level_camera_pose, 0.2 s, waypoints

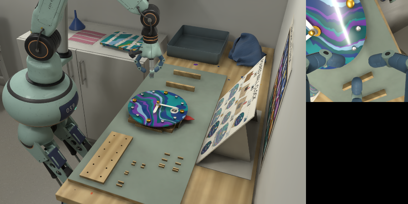R 0 681 1170, 1 100 -1, -11 1 99, 40, tips 0 -28 132, 24 14 133, -24 14 133. Base. Camera 836, 1 58 82, 100 -2 0
R500670543501600499489501599040t500500500i500500500m500500500 B500500500

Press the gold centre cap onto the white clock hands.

R497670553501600500489500599040t500500501
